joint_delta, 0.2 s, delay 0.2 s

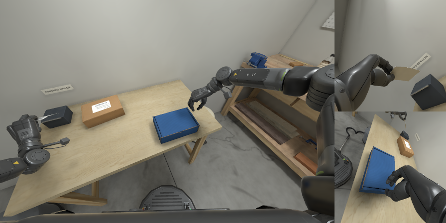R joints 104 38 -126 76 -31 52 101, 511 -172 1013, 0 0 -100, 2 100 0, 13, tips 15 33 124, 24 61 126, 7 61 126, -10 40 66, -21 39 60. L joints 2 91 -50 103 -49 -78 134, 406 632 1050, 67 64 -39, -41 -12 -90, 0, tips 15 -43 123, 23 -54 125, 6 -53 124, -10 -43 56, -22 -42 51. Torso joints 389. Base. Head -1 48. Camera 71 1 1479, 67 -1 -74, -2 -100 0

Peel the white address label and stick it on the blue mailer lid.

R500500500500500500501501t500500500i501501499m500500500r500500499l499500499 L487492491612371511483500t501490496i498506498m500505497r500500500l500500500 B500500500
